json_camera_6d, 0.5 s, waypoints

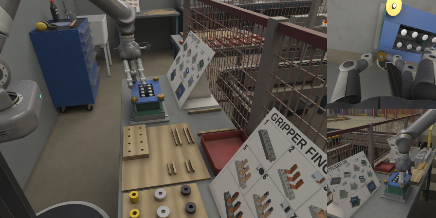R -148 -148 1080, 5 88 48, 30 44 -85, 22, tips 0 -25 175, 30 116 164, 0 20 177, -30 126 155. Base. Camera 1427, -4 -85 -53
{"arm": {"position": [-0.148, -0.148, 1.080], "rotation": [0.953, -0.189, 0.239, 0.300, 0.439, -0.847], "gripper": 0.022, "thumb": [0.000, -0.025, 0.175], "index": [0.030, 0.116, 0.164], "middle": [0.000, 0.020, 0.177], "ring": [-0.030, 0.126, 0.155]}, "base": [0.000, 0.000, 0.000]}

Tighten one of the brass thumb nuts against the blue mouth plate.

{"arm": {"position": [-0.149, -0.149, 1.080], "rotation": [0.999, -0.035, -0.013, 0.006, 0.475, -0.880], "gripper": 0.007, "thumb": [0.000, -0.006, 0.167], "index": [0.030, 0.119, 0.162], "middle": [0.000, -0.009, 0.164], "ring": [-0.030, 0.126, 0.155]}, "base": [0.000, 0.000, 0.000]}
